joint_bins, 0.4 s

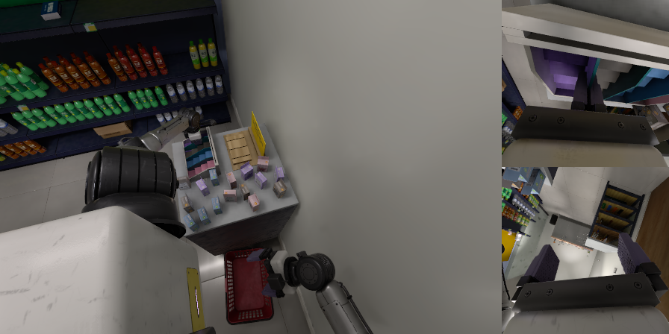R joints 58 12 -101 105 102 -68 64, 210 72 241, -71 19 -68, 18 -88 -44, 94. L joints -33 39 41 65 52 -71 -50, 79 735 76, -1 0 -100, 1 -100 0, 2. Torso joints 622. Base. Head 74 60. Camera 178 64 894, 13 48 -87, 96 -27 0

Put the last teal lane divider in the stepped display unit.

128 128 128 128 128 128 128 255 133 128 124 120 127 133 125 8 128 128 128 128 128 128
